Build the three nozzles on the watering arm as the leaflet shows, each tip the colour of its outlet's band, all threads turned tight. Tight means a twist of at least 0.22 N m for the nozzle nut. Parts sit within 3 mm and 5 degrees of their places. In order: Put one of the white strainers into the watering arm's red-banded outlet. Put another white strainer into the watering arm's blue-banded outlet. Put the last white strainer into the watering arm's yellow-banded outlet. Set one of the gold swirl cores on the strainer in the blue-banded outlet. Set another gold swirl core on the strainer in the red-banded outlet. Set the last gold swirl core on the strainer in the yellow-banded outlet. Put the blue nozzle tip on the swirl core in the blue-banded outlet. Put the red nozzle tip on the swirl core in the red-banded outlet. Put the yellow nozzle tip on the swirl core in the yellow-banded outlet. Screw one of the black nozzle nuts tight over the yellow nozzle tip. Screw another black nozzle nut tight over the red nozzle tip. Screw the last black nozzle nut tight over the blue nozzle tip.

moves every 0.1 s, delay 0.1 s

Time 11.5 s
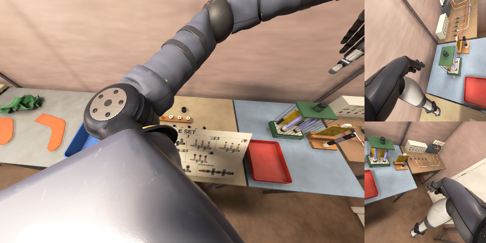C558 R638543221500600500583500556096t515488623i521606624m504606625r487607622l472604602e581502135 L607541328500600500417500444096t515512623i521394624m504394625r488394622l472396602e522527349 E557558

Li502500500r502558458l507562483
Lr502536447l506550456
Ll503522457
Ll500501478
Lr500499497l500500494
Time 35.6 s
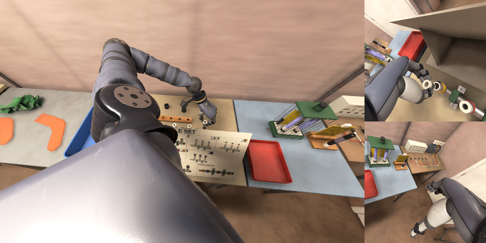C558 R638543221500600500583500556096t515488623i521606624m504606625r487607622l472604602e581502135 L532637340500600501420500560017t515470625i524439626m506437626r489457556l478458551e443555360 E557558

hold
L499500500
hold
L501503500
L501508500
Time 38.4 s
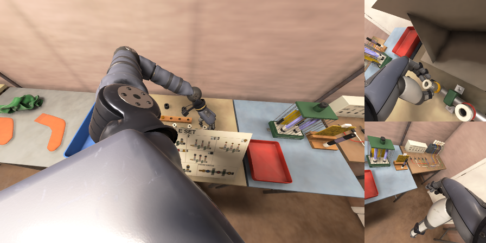C558 R638543221500600500583500556096t515488623i521606624m504606625r487607622l472604602e581502135 L533650339500600500420500559030t515477625i524432626m506431626r490458557l478459552e448561361 E557558

Lr500501503l501502503
Lr500499505l501502503
hold
Lr500499503
L500496500r500500502l500500502
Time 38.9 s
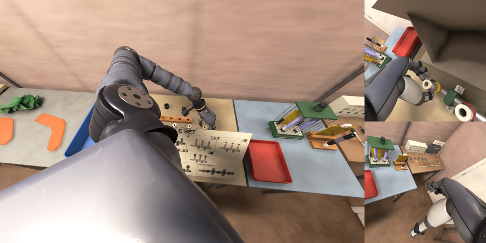C558 R638543221500600500583500556096t515488623i521606624m504606625r487607622l472604602e581502135 L533650339500600500420500559032t515477625i524429626m506430626r490459563l479462557e448561361 E557558

L500488500
L500483500r500501501
L500481500r500501501l500499501
L499486500
L500493500
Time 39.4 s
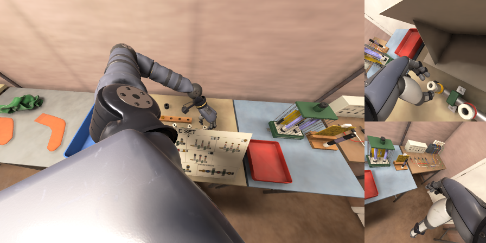C558 R638543221500600500583500556096t515488623i521606624m504606625r487607622l472604602e581502135 L533644340500600501420500559032t515477625i524429626m506430626r490460566l478461559e446559361 E557558

hold
hold
hold
Lt500501500i499498500m500501499
Lt500508501i498490502m499510493
Lt500521501i496477501m499522478
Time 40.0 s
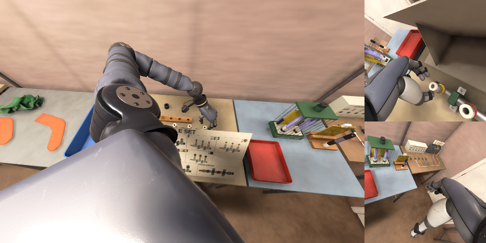C558 R638543221500600500583500556096t515488623i521606624m504606625r487607622l472604602e581502135 L533642340500600500420500559033t515477625i523428626m506431625r490460566l478461560e446558361 E557558

Lt500529499i495473499m500525460
Lt501526497i495477496m499515463
Lm500503477
Lt500507498i496495498m501500489
Li498498499
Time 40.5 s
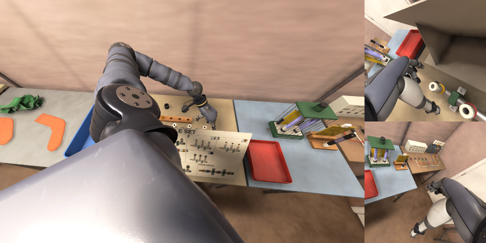C558 R638543221500600500583500556096t515488623i521606624m504606625r487607622l472604602e581502135 L533642340500600500420500559071t515511623i516395624m505456578r490460566l478461560e446558361 E557558

Lm501500497
hold
hold
Le498505498
hold
Le495510496
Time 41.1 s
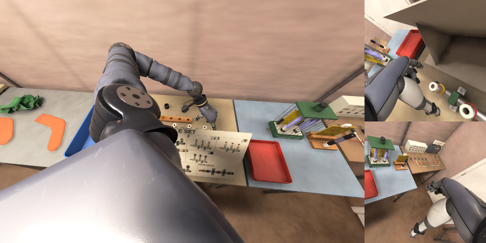C558 R638543221500600500583500556096t515488623i521606624m504606625r487607622l472604602e581502135 L533642340500600501420500559072t515512623i515394623m506456575r490460566l478461560e445559360 E557558

Le494512495
Le496512495
Le495511495
Le495514494
Le495515493
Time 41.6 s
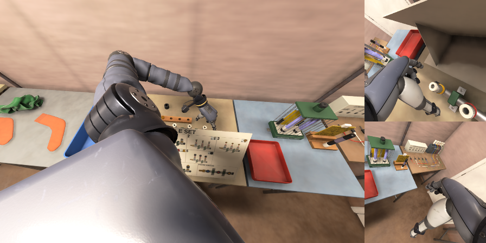C558 R638543221500600500583500556096t515488623i521606624m504606625r487607622l472604602e581502135 L533642340500600500420500559072t515512623i515394623m506456575r490460566l478461560e443564358 E557558

Le495514493
Le495516492
Le495519490
L500500499e496521489
Le496522487
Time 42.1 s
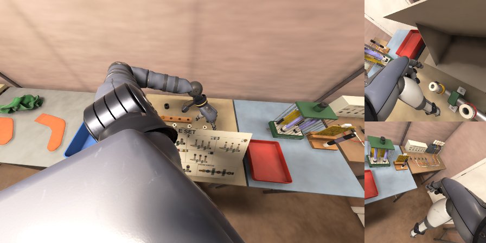C558 R638543221500600500583500556096t515488623i521606624m504606625r487607622l472604602e581502135 L533642340500600500420500559072t515512623i515394623m506456575r490460566l478461560e439575353 E557558

Le497525485
Le498527483
Le500529481
Le502531479
Le504532477
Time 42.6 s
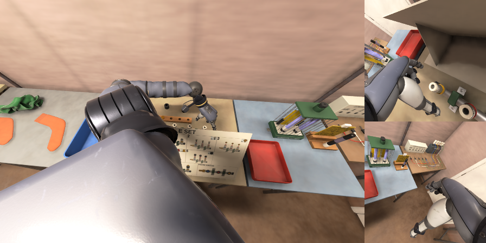C558 R638543221500600500583500556096t515488623i521606624m504606625r487607622l472604602e581502135 L533643339500600500420500559072t515512623i515394623m506456575r490460566l478461560e438590343 E557558

L495500502t500486502i499515502e500522481
L485500506t500483500i499519497e490503490
L473500511500501500500t500485496i500516494e479488496
L463500516t500489490i501513484e472480496
L457501518500501500500t501489484i501511486e469478494
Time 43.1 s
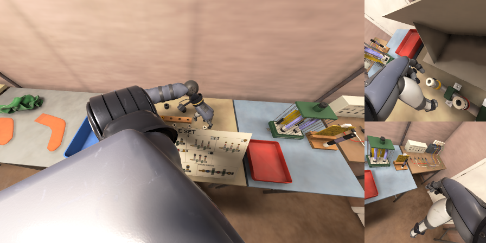C558 R638543221500600500583500556096t515488623i521606624m504606625r487607622l472604602e581502135 L525642343500600500420500560044t515494621i515415619m506456575r490460566l478461560e430591337 E557558

L454501519500502500500t501490487i501510491e470480491
L453501520t501490492i501503497e472483487
L453501520500501501500t500497498i500504500e476487485
L453502519500501501500t500495499i500503500
L452502520500501501500t500499500i500502500m500500499r500500499l501500499
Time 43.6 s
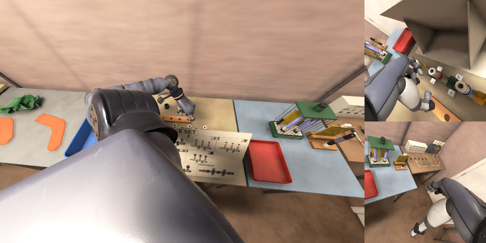C558 R638543221500600500583500556096t515488623i521606624m504606625r487607622l472604602e581502135 L502643352501600500421500562025t516481607i516426607m506456575r490460566l478461560e418583331 E557558

L452505520500502501500t500498500r499500500l501500500
L454510519t500501500i500502500r499500500
L455515519t500498499i500504499m500500498r500500498l500500498
L456519519500502501500t500499500i500501500m500500501r501500500l500500499
L457522518t501499500i500498500m500500501l500500501
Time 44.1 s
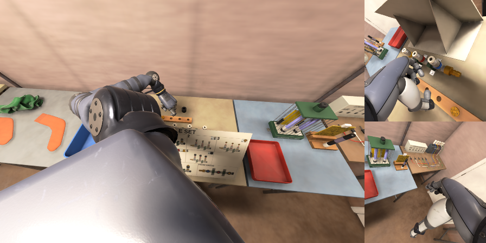C558 R638543221500600500583500556096t515488623i521606624m504606625r487607622l472604602e581502135 L477647363500600500422500563021t516479606i517430607m506456573r490460565l479461559e411581323 E557558

L458523517500501500500l500500501
L460523516500501500500
L464525515
L472524512501502501500
L483522508e508503508
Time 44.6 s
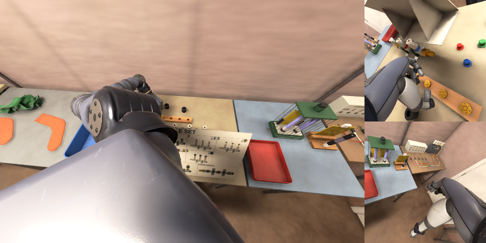C558 R638543221500600500583500556096t515488623i521606624m504606625r487607622l472604602e581502135 L455659372501600499424501565021t517478606i517428607m506456574r491460566l478461559e413583323 E557558

L492515504
L498507501500500501500
hold
hold
hold
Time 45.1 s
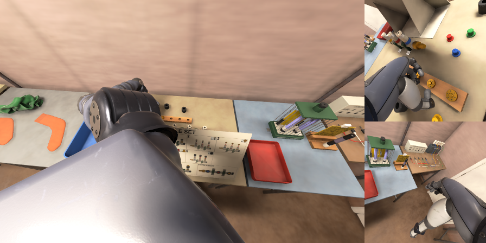C558 R638544221500600500583500556096t515488623i521606624m504606625r487607622l472604602e581502135 L450666374500600500425500566021t517478606i517428607m506456574r491460566l479461559e415585326 E557558

L501506499
L502513498
L502517498
L502516498
L501512499
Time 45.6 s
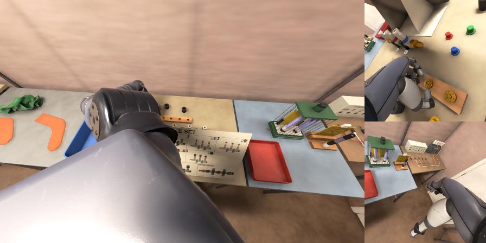C558 R638544221500600500583500556096t515488623i521606624m504606625r487607622l472604602e581502135 L451671373500600500425500566021t517478606i517428607m506456574r491460566l479461559e417587326 E557558

L500508500
L500504500
hold
Li500500501
hold
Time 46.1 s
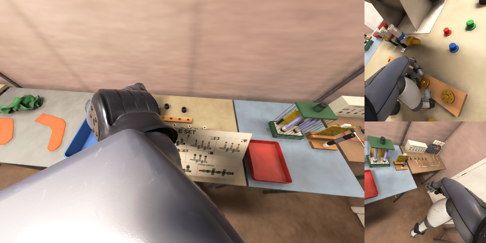C558 R638544221500600500583500556096t515488623i521606624m504606625r487607622l472604602e581502135 L451675373500600500425500566020t517478606i517429607m506456574r491460566l479461559e419589326 E557558

Lt500496500i500503501
Lt500495500i500504501
Li500505500
Li500505500
Lt500498500i500505500
Li500505500
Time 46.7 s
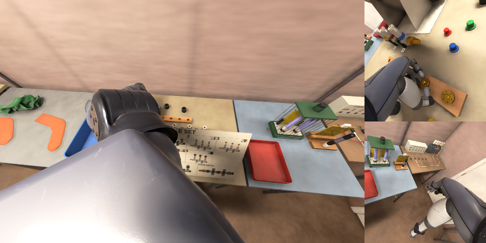C558 R638544221500600500583500556096t515488623i521606624m504606625r487607622l472604602e581502135 L451675373500600500425500566012t517473606i518435607m506456574r491460566l478461559e419589326 E557558

Lt500497500i500500501
Lt500500499i500501499
Lt500498498i500503498m500500497r500500497l500500497
L500501500l501500497
L500500500t501497499i501504499m500500497r500500497
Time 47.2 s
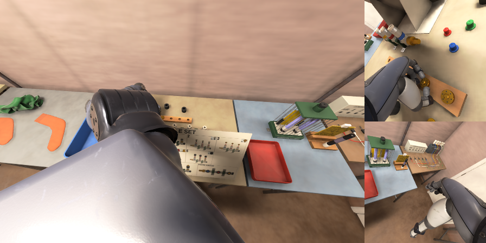C558 R638544221500600500583500556096t515488623i521606624m504606625r487607622l472604602e581502135 L451675373500600500425500566010t517472606i518436607m506456572r491460564l478461558e419589326 E557558

L500497500m500500497r500500497l501499498
L500492500m500500497l500500498
L500484500m500500497r499500497l500500498
L502477498m500500497l500500498
L509469493500499500500
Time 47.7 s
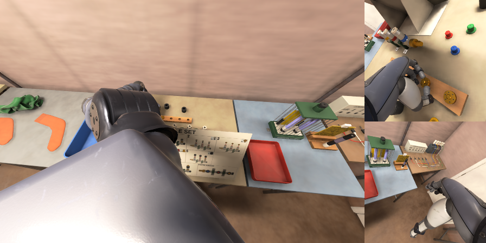C558 R638544221500600500583500556096t515488623i521606624m504606625r487607622l472604602e581502135 L451670373500600500425500566010t518471606i518436607m506456568r490460560l479460554e417588325 E557558

L517464486500498500500t499498499m500500497r500499499l500499498
L525465480500498500500
L531469476500498499500e486490488
L534471474499498499500m500499500r500499499l500499500
L534473473499498500500
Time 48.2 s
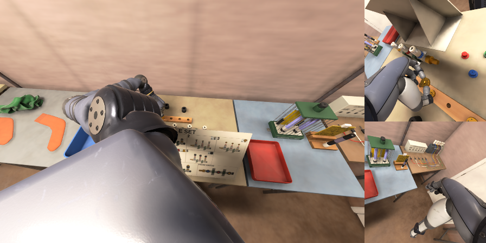C558 R638543221500600500583500556096t515488623i521606624m504606625r487607622l472604602e581502135 L465650362500600500423500563010t517471606i518436608m506456564r490459558l478459552e408580318 E557558

L536477472500498500500
L537481472500498499500
L536486472499498499500
L533492474499498500500
L525500480500498500500
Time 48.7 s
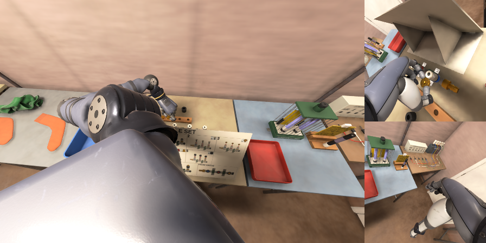C558 R638543221500600500583500556096t515488623i521606624m504606625r487607622l472604602e581502135 L482642349500600500420500561010t517471606i518436608m506455565r490458558l478459552e407580316 E557558

L517506487
L508505494
L502502498
hold
L500500500
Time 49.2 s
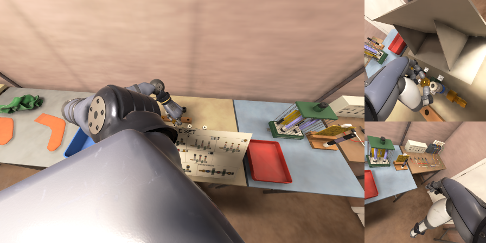C558 R638543221500600500583500556096t515488623i521606624m504606625r487607622l472604602e581502135 L489643344500600500420500560010t517471606i518436608m506455565r490458558l478459552e408582317 E557558

hold
L500505501
L500509501e501500502
L500510501e501500502
L499509501
L500508500
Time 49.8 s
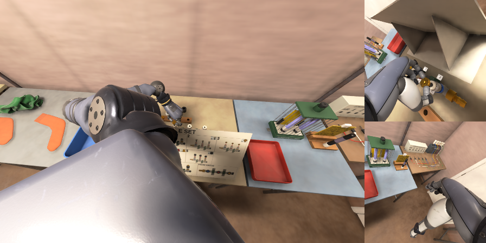C558 R638543221500600500583500556096t515488623i521606624m504606625r487607622l472604602e581502135 L489647344500600500420500560010t517471606i518436608m506455565r490458558l478459552e409582317 E557558

L500507500
L500507500
L500507500
L500505500
L500504500
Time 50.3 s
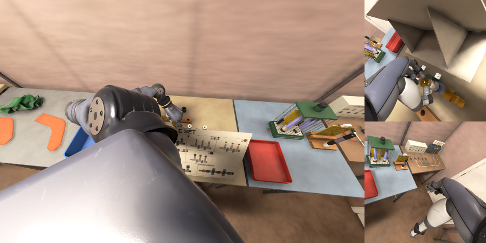C558 R638543221500600500583500556096t515488623i521606624m504606625r487607622l472604602e581502135 L489651344500600500420500559010t517471606i518436608m506455565r490458558l478459552e410584317 E557558

hold
hold
hold
Lt500499499i500502499
Lt500501500i500501500
Lt500502500i500499500
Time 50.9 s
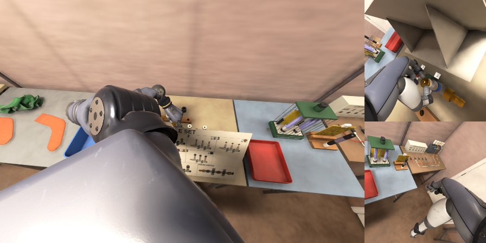C558 R638543221500600500583500556096t515488623i521606624m504606625r487607622l472604602e581502135 L489651344500600500420500560010t517471606i518436608m506455565r490458558l478459552e410584317 E557558

Lt500503501i500497500
Lt500504501i500496500
Lt499505500i499494500m500501502r500500502l500500502
Lm500501505r500500503l501502503
Lm500501507r500500504l500501502
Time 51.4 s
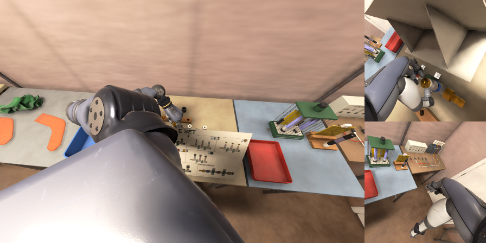C558 R638543221500600500583500556096t515488623i521606624m504606625r487607622l472604602e581502135 L489651344500600500420500559017t517476607i518431608m506455565r490459558l478459553e410584317 E557558

Lm500500506r500500504l501502503
Lm500500504l501502503
Lr500500502l501501503
Lm500500501r500500502
L499493500m500500501
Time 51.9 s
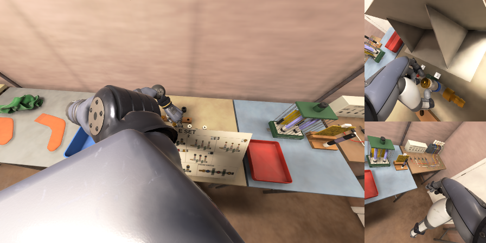C558 R638543221500600500583500556096t515488623i521606624m504606625r487607622l472604602e581502135 L489651344500600500420500560020t516478607i517429608m506456573r490459564l479462558e410584317 E557558

L499482500r500501501l500500501
L492475504500501500500r500501501
L479474512500502500500
L468482519500503500500e495500489
L459496523499504500500e498505488
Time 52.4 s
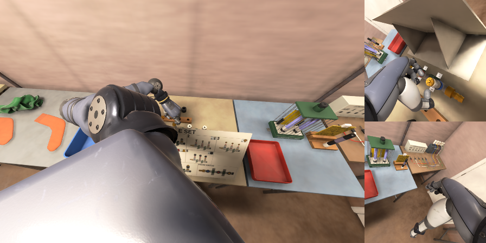C558 R638543221500600500583500556096t515488623i521606624m504606625r487607622l472604602e581502135 L484642347500600501420500561020t516478607i517429608m506456574r490460566l479461559e407580316 E557558

L456509525499504500500
L456517526500504501500
L457520526500504501500
L458522525500504501500
L459523524500503501500
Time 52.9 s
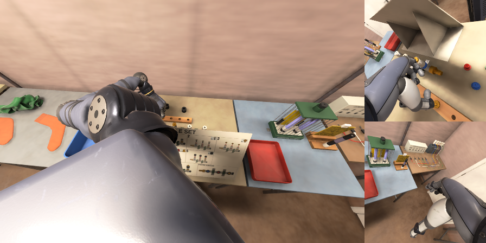C558 R638544221500600500583500556096t515488623i521606624m504606625r487607622l472604602e581502135 L462646360500600500425501566020t516478607i517429608m506456574r490460566l479461559e407581314 E557558

L459523524501503500500
L460523523501504500500
L464525521500504501500
L472525517500503501500
L483522511501502501500
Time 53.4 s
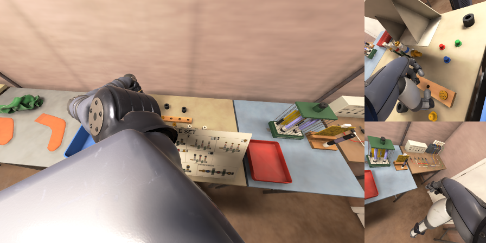C558 R638544221500600500583500556096t515488623i521606624m504606625r487607622l472604602e581502135 L440659372501600499429501571020t516478607i517429608m506456574r490460566l479461559e411583322 E557558

L491516505
hold
hold
hold
hold
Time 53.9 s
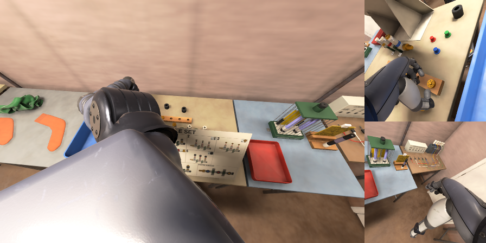C558 R638544221500600500583500556096t515488623i521606624m504606625r487607622l472604602e581502135 L435666375500600500431500572020t516478607i517429608m506456574r490460566l479461559e415585326 E557558

L502507499
L503514498
L502517498
L501517499
L501513500
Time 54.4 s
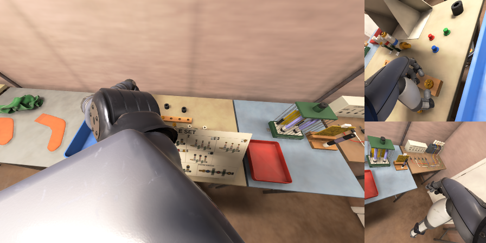C558 R638544221500600500583500556096t515488623i521606624m504606625r487607622l472604602e581502135 L436672374500600500431500572020t516478607i517429608m506456574r490460566l479461559e418588327 E557558

L501508500500501500500
L500504500
hold
hold
hold
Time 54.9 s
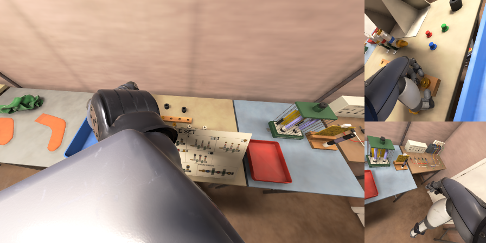C557 R638544221500600500583500556096t515488623i521606624m504606625r487607622l472604602e581502136 L436675374500600500431500573020t516478607i517429607m506456574r490460566l479461559e420589328 E557558

Lt501496500i500503501
Lt501495500i500504501
hold
Li500505501
L499502500t500498500
Lt500498500i500505500
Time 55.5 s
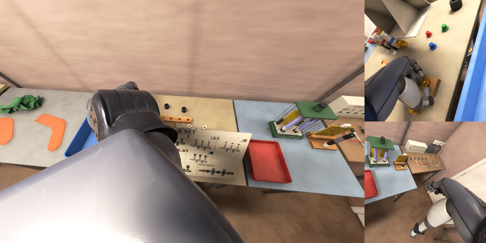C557 R638544221500600500583500556096t515488623i521606624m504606625r487607622l472604602e581502136 L436675374500600500431500573013t517473607i517434607m506456574r490460566l479461559e420589328 E557558

Lt500497500i500505500
Lt500500499i500501500
Lt500498499i500502499m500500497r500500498l500499498
Lr500500497l501500497
L499501500t501496499i501504499m500500497r500500497l501500497
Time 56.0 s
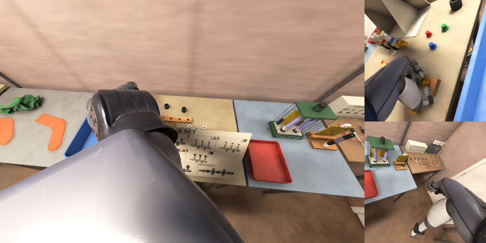C557 R638544221500600500583500556096t515488623i521606624m504606625r487607622l472604602e581502135 L436675374500600500431500573010t517472606i518436607m506456572r490460565l479461558e420589328 E557558

L499498500m500500497r500500497l501499497
L499493500m500500497r500500497l500500498
L500484500t500497499m500500497r500500497l500499498e489489498
L503476499500499500500
L512469495500498500500m500500497r500499498l500499498
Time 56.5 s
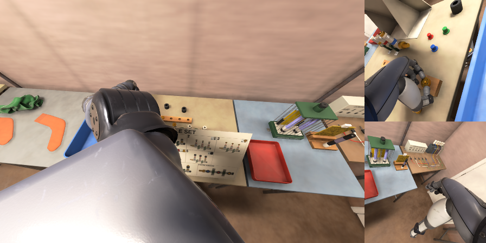C558 R638543221500600500583500556096t515488623i521606624m504606625r487607622l472604602e581502135 L436670374500600500431500573010t518471606i518436608m507456568r490460560l479460554e418587326 E557558

L523466489500496500500
L532468485500496500500
L539472483500496499500m500499499r499499499l500499499
L542475482499496499500
L542476483499496500500
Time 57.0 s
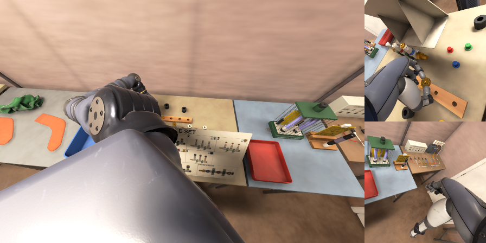C558 R638543221500600500583500556096t515488623i521606624m504606625r487607622l472604602e581502135 L452654368500600501426499568010t518471607i518436608m507456565r490458558l478459552e409582319 E557558

L542477482500496500500e497498496
L543478482500495499500e498499498
L544481481500495499500e501501501
L545485480500496499500
L546490480499496499500
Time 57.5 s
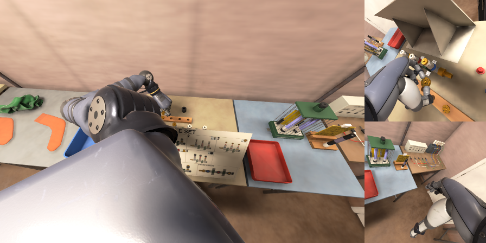C558 R638543221500600500583500556096t515488623i521606624m504606625r487607622l472604602e581502135 L478641357500600501421499561010t518471607i518436608m507455565r490458558l478459552e408582318 E557558

L547495481499496500500
L548498481500496500500
L547499480500496499500
L545500480500496499500
L540502483500496499500
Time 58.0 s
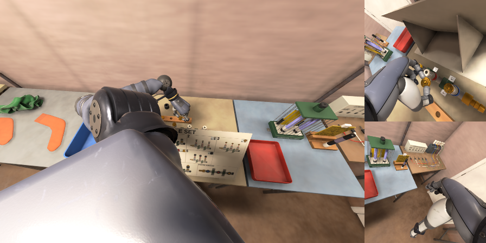C558 R638543221500600500583500556096t515488623i521606624m504606625r487607622l472604602e581502135 L501640347500600500417500556010t518471607i518436608m507455565r490458558l478459552e414585324 E557558

L529507488500497499500
L517511493500498499500
L507508497
hold
hold
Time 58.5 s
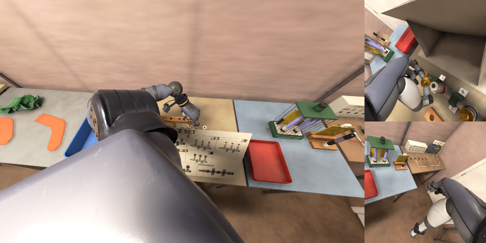C558 R638543221500600500583500556096t515488623i521606624m504606625r487607622l472604602e581502135 L512643342500600500415500552010t518471607i518436608m507455565r490458558l478459552e420589328 E557558

hold
L499505501
L498510501
L499511501
L500509500
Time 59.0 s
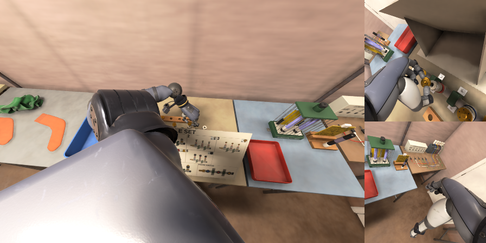C558 R638543221500600500583500556096t515488623i521606624m504606625r487607622l472604602e581502135 L511646343500600500415500552010t518471607i518436608m507455565r490458558l478459552e420590327 E557558

L500508500
L499507500
L500507500
L500507500
L500505500
